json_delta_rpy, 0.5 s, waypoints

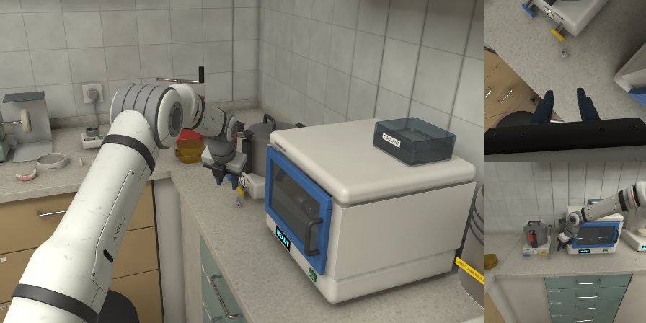R 524 627 139, 22 38 -90, 73 -67 -11, 36. Camera 158 -418 703, 33 85 -41, 93 -36 1

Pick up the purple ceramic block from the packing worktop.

{"arm": {"position": {"x": 52.8, "y": 67.5, "z": -88.0}, "rotation": {"roll": 5.2, "pitch": -12.5, "yaw": 8.5}}}
